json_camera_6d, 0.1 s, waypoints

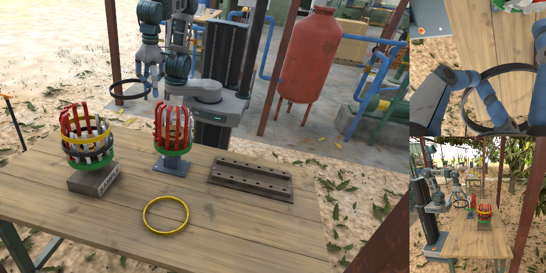R -216 -211 1010, -11 83 55, -93 11 -35, 0, tips 0 -7 156, 97 0 155, 0 9 157, -98 0 156. Base. Camera 714, 10 -82 -56
{"arm": {"position": [-0.216, -0.211, 1.010], "rotation": [0.355, 0.550, -0.756, -0.928, 0.112, -0.354], "gripper": 0.000, "thumb": [0.000, -0.007, 0.156], "index": [0.097, 0.000, 0.155], "middle": [0.000, 0.009, 0.157], "ring": [-0.098, 0.000, 0.156]}, "base": [0.000, 0.000, 0.000]}

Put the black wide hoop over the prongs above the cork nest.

{"arm": {"position": [-0.154, -0.235, 0.954], "rotation": [0.631, 0.489, -0.603, -0.769, 0.287, -0.571], "gripper": 0.000, "thumb": [0.000, 0.008, 0.147], "index": [0.098, 0.000, 0.155], "middle": [0.000, -0.016, 0.139], "ring": [-0.098, 0.000, 0.156]}, "base": [0.000, 0.000, 0.000]}
